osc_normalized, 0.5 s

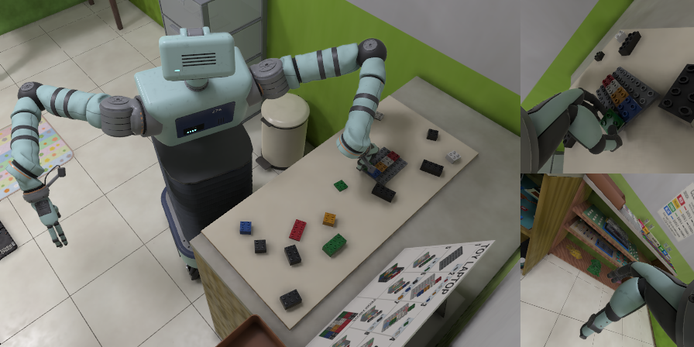R 263 -498 823, 0 0 -100, 100 0 0, 81, tips 13 -10 103, 18 89 104, 3 90 105. L 432 422 846, 0 0 -100, 35 -94 0, 12, tips 14 -22 91, 15 -55 91, 5 -37 58. Base. Camera 1049 -216 1892, -55 24 -80, 41 91 0

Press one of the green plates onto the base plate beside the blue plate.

[-0.001, -0.005, -0.002, 0.000, 0.000, 0.000, -1.00, 0.000, 0.000, 0.000, 0.000, 0.000, 0.000, 0.000, 0.000, 0.000, -0.001, -0.001, -0.087, 0.000, 0.000, 0.000, 1.00, 0.002, -0.024, -0.010, 0.005, 0.015, -0.010, 0.000, 0.000, -0.007, 0.000, 0.000, 0.000]
